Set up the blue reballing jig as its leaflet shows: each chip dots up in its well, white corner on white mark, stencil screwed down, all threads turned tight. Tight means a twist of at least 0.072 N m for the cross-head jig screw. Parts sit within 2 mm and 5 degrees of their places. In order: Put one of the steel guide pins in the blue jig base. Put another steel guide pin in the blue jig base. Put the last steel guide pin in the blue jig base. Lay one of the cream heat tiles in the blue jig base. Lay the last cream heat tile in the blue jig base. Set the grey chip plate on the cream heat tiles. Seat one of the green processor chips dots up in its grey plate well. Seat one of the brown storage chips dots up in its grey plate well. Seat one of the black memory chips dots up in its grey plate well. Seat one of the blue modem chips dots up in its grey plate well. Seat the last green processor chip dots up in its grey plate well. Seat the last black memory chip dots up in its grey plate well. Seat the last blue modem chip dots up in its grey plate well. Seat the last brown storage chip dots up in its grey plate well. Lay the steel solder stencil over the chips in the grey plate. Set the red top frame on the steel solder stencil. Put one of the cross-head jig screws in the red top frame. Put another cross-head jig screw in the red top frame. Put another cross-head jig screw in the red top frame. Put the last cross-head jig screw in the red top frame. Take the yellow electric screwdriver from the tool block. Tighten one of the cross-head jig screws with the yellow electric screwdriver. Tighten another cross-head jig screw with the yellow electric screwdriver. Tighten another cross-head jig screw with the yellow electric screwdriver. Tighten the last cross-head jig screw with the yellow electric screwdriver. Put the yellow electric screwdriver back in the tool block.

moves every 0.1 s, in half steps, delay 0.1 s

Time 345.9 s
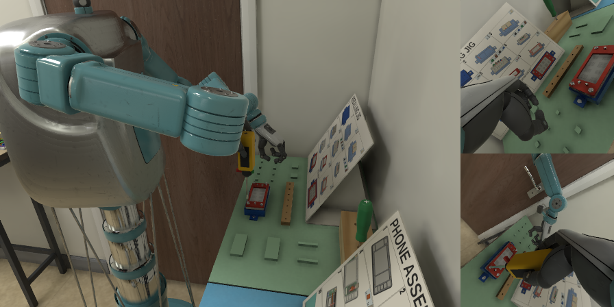C527 R505601462532594490526502596036t517520624i520571625m503571625e490545372 L529639509500600500414501552005t517468607i518439607m507456574e446585558

hold
R501500499500498500500
hold
R501500499500498500500
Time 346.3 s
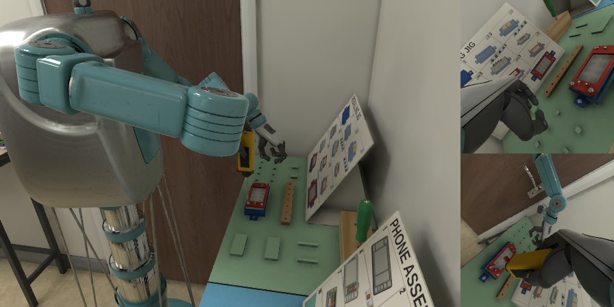C527 R505601462532594490526502597036t517520624i520571625m503571625e490545371 L529639509500600500414501552005t517468607i518439607m507456574e446585558

R500500500
R500502500
R500504500
R500506500
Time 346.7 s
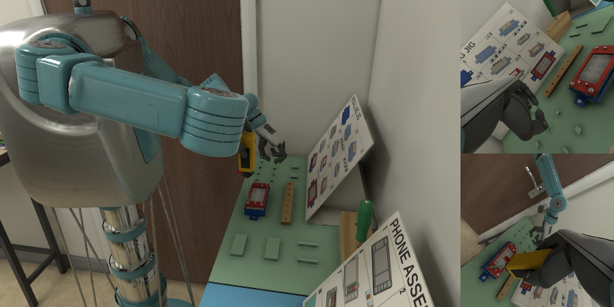C527 R505602462532594490525502597036t517520624i520571625m503571625e490545371 L529639509500600500414501552005t517468607i518439607m507456574e446585558

R500508500
R497508500
R497512500
R499514499
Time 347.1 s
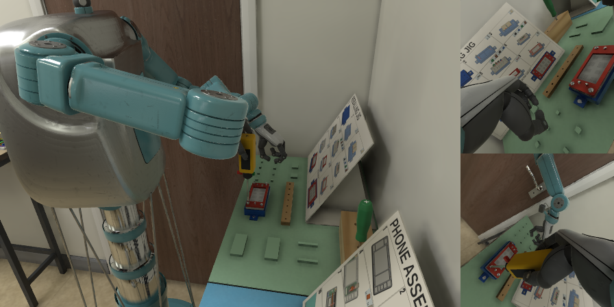C527 R505603462532594490525501597036t516520624i520571625m503571625e490546371 L529639509500600500414501552005t517468607i518439607m507456574e446585558

R500514497
hold
hold
hold
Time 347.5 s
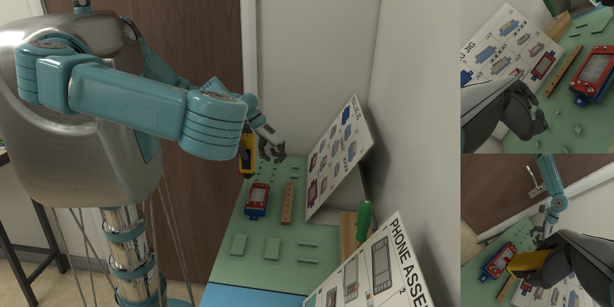C527 R505603462533594491525501597036t514520624i520570625m503571625e490547371 L529639509500600500414501552005t517468607i518439607m507456574e446585558

hold
hold
hold
hold
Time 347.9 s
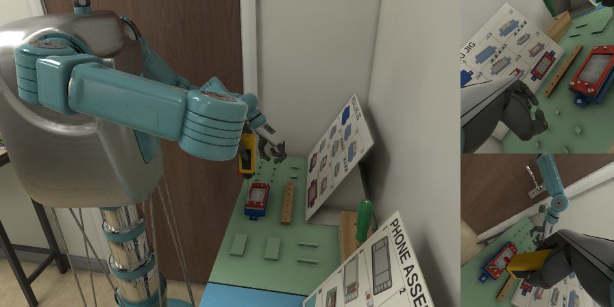C527 R505603462533594491525501597036t514520624i520570625m503571625e490547371 L529639509500600500414501552005t517468607i518439607m507456574e446585558

hold
hold
hold
hold
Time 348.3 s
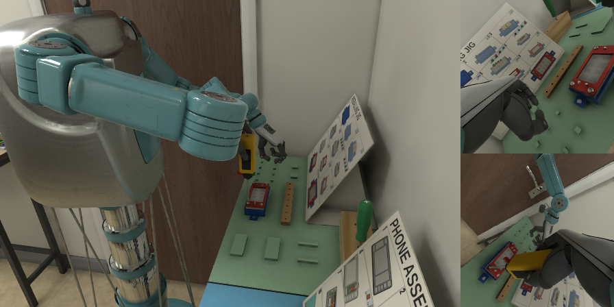C527 R505603462533594491525501597036t514520624i520570625m503571625e490547371 L529639509500600500414501552005t517468607i518439607m507456574e446585558

hold
hold
hold
hold
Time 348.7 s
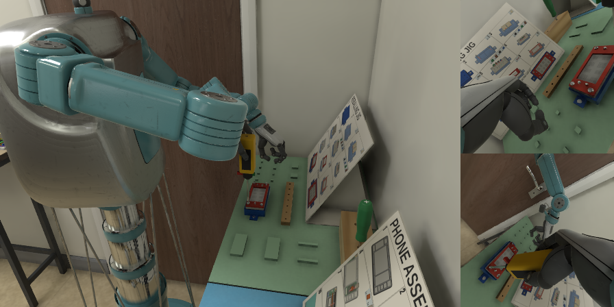C527 R505604462533594491525501597036t514520624i520570625m503571625e490547371 L529639509500600500414501552005t517468607i518439607m507456574e446585558

hold
hold
hold
Rt505531490
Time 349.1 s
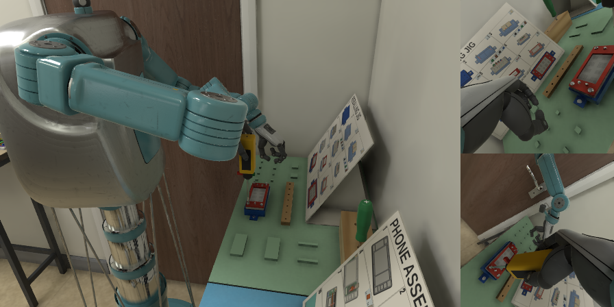C527 R505604462533594491525501597036t514520624i520570625m503571625e490547371 L529639509500600500414501552005t517468607i518439607m507456574e446585558

hold
hold
hold
R499512499
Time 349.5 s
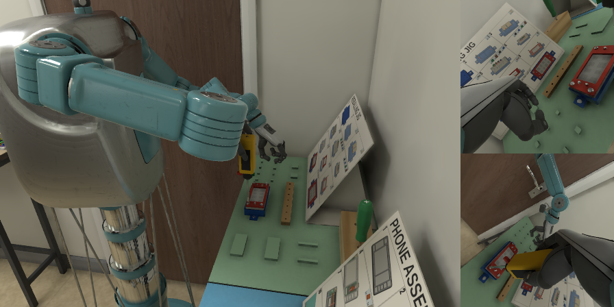C527 R505604462533594491525501597036t516520624i520571625m503571625e490547371 L529639509500600500414501552005t517468607i518439607m507456574e446585558

hold
hold
hold
hold
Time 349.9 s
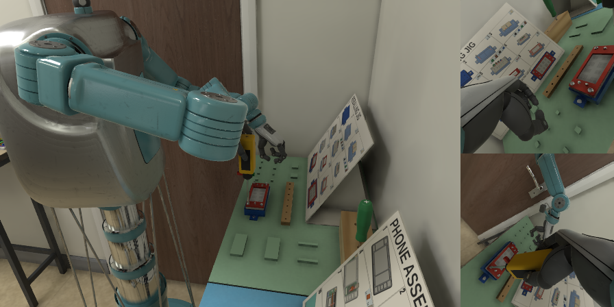C527 R505604462533594491525501597036t516520624i520571625m503571625e490547371 L529639509500600500414501552005t517468607i518439607m507456574e446585558

hold
hold
R499512496
R500510497
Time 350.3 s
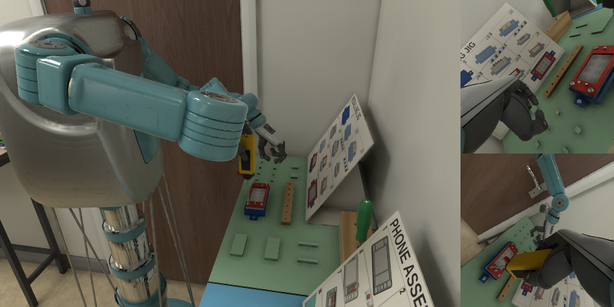C527 R505604462533594490525501597036t516520624i520571625m503571625e490547372 L529639509500600500414501552005t517468607i518439607m507456574e446585558

hold
hold
hold
hold
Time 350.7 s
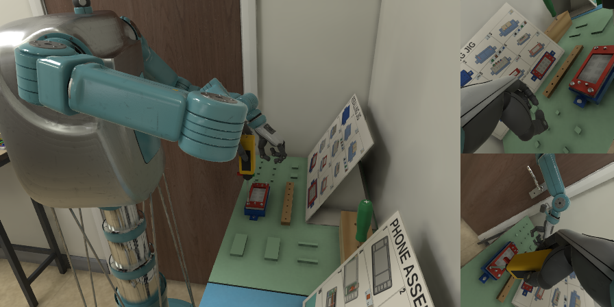C527 R505604462533594491524501597036t515520624i520570625m503571625e490547371 L529639509500600500414501552005t517468607i518439607m507456574e446585558

R500510497
R500510497
Rt510533491i500483495
hold
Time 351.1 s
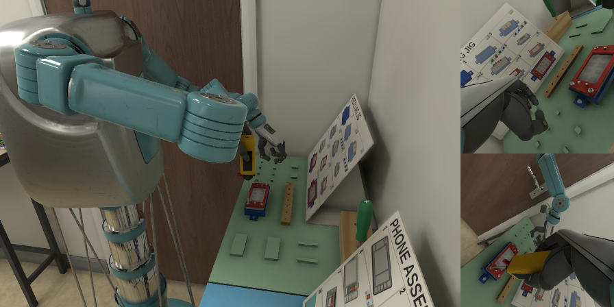C527 R505604462533594492523501597036t509518624i521568624m504571624e489547371 L529639509500600500414501552005t517468607i518439607m507456574e446585558

R501510496t515535490i499487496
hold
Rt517535490m499490498
hold
Rt518536489i499487497
hold
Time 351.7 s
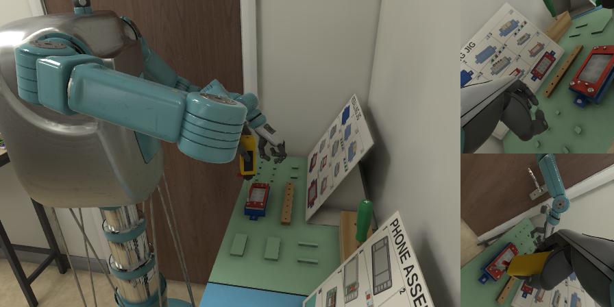C527 R505605462533594492522500598037t508517624i521566624m504571624e489547371 L529639509500600500414501552005t517468607i518439607m507456574e446585558

R501512496t519536489
hold
Rt520536489
hold
Rt521536488
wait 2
